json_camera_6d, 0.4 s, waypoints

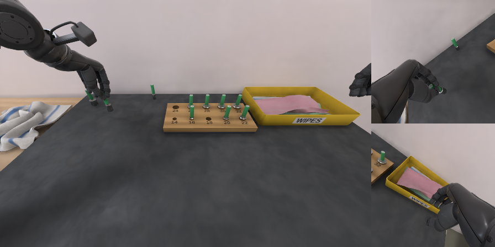R 418 -62 281, 0 73 68, 5 -68 73, 31, tips 15 24 124, 21 70 125, 4 70 125, -13 71 122, -28 72 109. L -262 -92 396, 1 73 68, 0 68 -73, 2, tips 16 -38 124, 21 -51 124, 3 -58 126, -13 -49 121, -27 -51 109. Base. Head 0 22. Camera 306, 0 -73 -68
{"right": {"position": [0.418, -0.062, 0.281], "rotation": [-0.999, -0.033, 0.037, 0.050, -0.683, 0.729], "gripper": 0.031, "thumb": [0.015, 0.024, 0.124], "index": [0.021, 0.070, 0.125], "middle": [0.004, 0.070, 0.125], "ring": [-0.013, 0.071, 0.122], "little": [-0.028, 0.072, 0.109]}, "left": {"position": [-0.262, -0.092, 0.396], "rotation": [1.000, -0.008, -0.004, 0.003, 0.684, -0.729], "gripper": 0.002, "thumb": [0.016, -0.038, 0.124], "index": [0.021, -0.051, 0.124], "middle": [0.003, -0.058, 0.126], "ring": [-0.013, -0.049, 0.121], "little": [-0.027, -0.051, 0.109]}, "base": [0.000, 0.000, 0.000], "head": [0.001, 0.380]}

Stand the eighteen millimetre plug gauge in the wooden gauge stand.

{"right": {"position": [0.418, -0.062, 0.281], "rotation": [-0.999, -0.034, 0.037, 0.050, -0.683, 0.729], "gripper": 0.031, "thumb": [0.015, 0.023, 0.124], "index": [0.021, 0.070, 0.125], "middle": [0.004, 0.070, 0.125], "ring": [-0.013, 0.071, 0.122], "little": [-0.028, 0.072, 0.109]}, "left": {"position": [-0.224, -0.088, 0.385], "rotation": [1.000, -0.008, -0.002, 0.004, 0.681, -0.732], "gripper": 0.000, "thumb": [0.016, -0.047, 0.121], "index": [0.020, -0.049, 0.123], "middle": [0.004, -0.051, 0.123], "ring": [-0.013, -0.050, 0.121], "little": [-0.027, -0.052, 0.109]}, "base": [0.001, 0.001, 0.000], "head": [0.000, 0.382]}
